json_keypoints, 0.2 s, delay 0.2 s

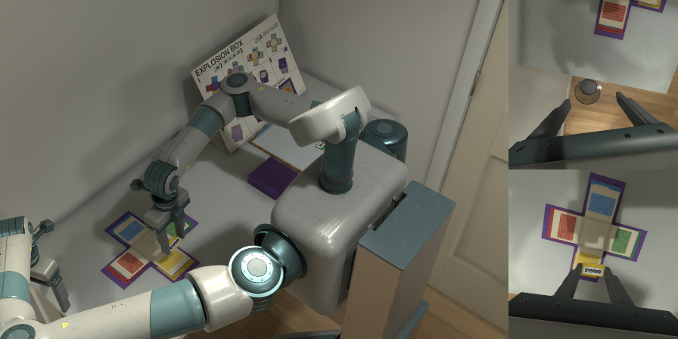R 462 121 75, -1 -1 -100, 11 -99 1, 53. L 555 467 119, 0 0 -100, -94 -35 0, 110. Base. Camera -356 746 1431, 44 -52 -73, -77 -64 0
{"right": {"points": [462.6, 122.0, 194.5, 457.8, 157.3, 74.3, 465.6, 84.9, 74.7]}, "left": {"points": [555.4, 467.1, 239.5, 493.8, 444.8, 119.7, 615.8, 489.7, 119.2]}, "base": [0.0, 0.0, 0.000]}

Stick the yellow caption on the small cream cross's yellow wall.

{"right": {"points": [464.5, 138.4, 161.7, 464.1, 169.6, 41.6, 464.3, 106.7, 41.8]}, "left": {"points": [555.7, 466.7, 239.5, 494.0, 444.4, 119.8, 616.0, 489.3, 119.2]}, "base": [0.1, 0.1, 0.000]}
